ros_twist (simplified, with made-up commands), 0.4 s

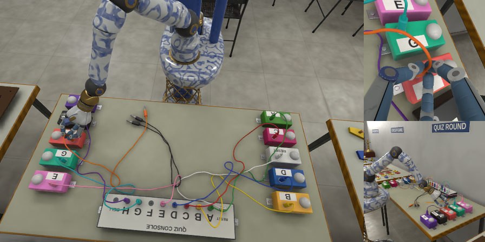R 544 -447 91, 56 -52 -65, -69 -73 -1, 5, tips 0 -8 146, 8 4 148, -9 13 144. Base. Camera 857 22 844, -49 -1 -87, -7 100 3

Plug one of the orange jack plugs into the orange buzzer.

twist: {linear: {x: -0.004, y: -0.001, z: 0.021}, angular: {x: 0.00, y: 0.00, z: 0.00}}
gripper: {position: 0.027}
thumb: {thumb_x: 0.000, thumb_y: -0.083, thumb_z: 0.026}
index: {index_x: 0.091, index_y: 0.054, index_z: 0.041}
middle: {middle_x: -0.064, middle_y: 0.040, middle_z: 0.032}
cmd_vel: {linear: {x: 0.000, y: 0.000}, angular: {z: 0.000}}
